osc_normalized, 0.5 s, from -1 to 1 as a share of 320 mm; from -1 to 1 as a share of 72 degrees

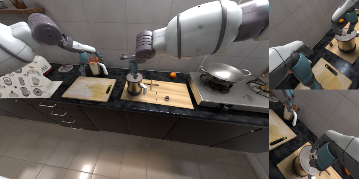R 684 97 182, -1 1 -100, 94 35 -1, 21, tips 21 35 152, 34 77 154, 8 77 154. L 645 351 233, 0 0 -100, -94 34 0, 119, tips 22 19 149, 30 -134 151, 6 -136 152. Base. Head 10 47. Camera 211 13 547, 67 12 -73, 17 -99 0

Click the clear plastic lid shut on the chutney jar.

[0.000, 0.000, 0.045, 0.000, 0.000, 0.000, 0.89, 0.000, 0.000, 0.000, 0.000, 0.000, 0.000, 0.000, 0.000, 0.000, 0.000, 0.000, 0.000, 0.000, 0.000, 0.000, -1.00, 0.000, 0.000, 0.000, 0.000, 0.000, 0.000, 0.000, 0.000, 0.000, 0.000, 0.000, 0.000, 0.000, 0.000]
